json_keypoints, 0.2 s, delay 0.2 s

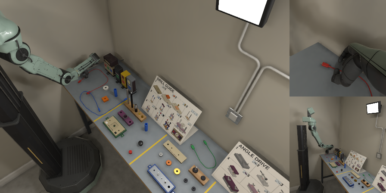R 297 442 28, -19 -15 -97, -62 78 0, 14, tips 22 33 129, 23 80 131, 8 53 89, -14 48 80. Base. Camera 510 -985 1379, 15 62 -77, 97 -23 0
{"arm": {"points": [319.9, 460.1, 144.6, 307.6, 428.2, 28.3, 286.3, 454.9, 28.3], "thumb": [22.5, 32.9, 128.8], "index": [23.0, 79.7, 130.6], "middle": [8.1, 52.6, 89.4], "ring": [-13.5, 48.4, 79.7]}, "base": [0.0, 0.0, 0.000]}

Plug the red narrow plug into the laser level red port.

{"arm": {"points": [301.7, 445.5, 140.0, 291.3, 414.0, 23.4, 268.6, 439.5, 23.5], "thumb": [22.4, 32.5, 128.7], "index": [23.0, 79.9, 130.6], "middle": [8.1, 52.8, 88.9], "ring": [-13.5, 48.2, 79.1]}}
